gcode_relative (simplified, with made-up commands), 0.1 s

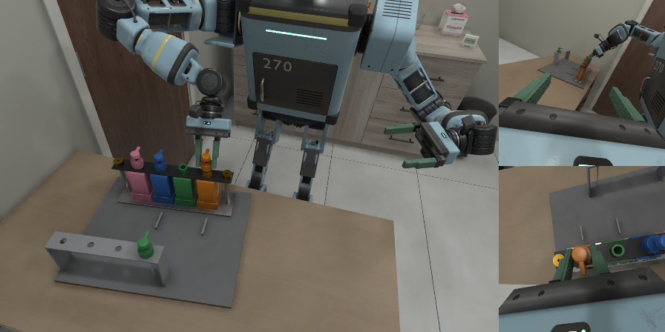R 472 -145 977, 57 11 -82, 19 -98 0, 31. L 331 323 1052, 38 -92 -7, -92 -39 8, 110. Base. Camera 1041 139 1560, -70 -20 -69, -30 95 3

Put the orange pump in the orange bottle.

T1 G91 G1 X0.0 Y0.0 Z0.0 A0.0 B0.0 C0.0 S19.0
